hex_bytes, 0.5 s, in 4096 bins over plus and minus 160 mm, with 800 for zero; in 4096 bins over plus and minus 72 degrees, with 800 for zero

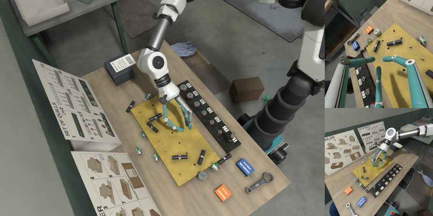R 65 836 386, 41 72 -55, -64 66 39, 26, tips 0 -19 199, 17 10 200, -17 9 200. Base. Camera 946, -3 87 50, 100 4 0

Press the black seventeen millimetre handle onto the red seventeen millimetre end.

9EAC317704A173985FDA5800800800800800800800800800800800800
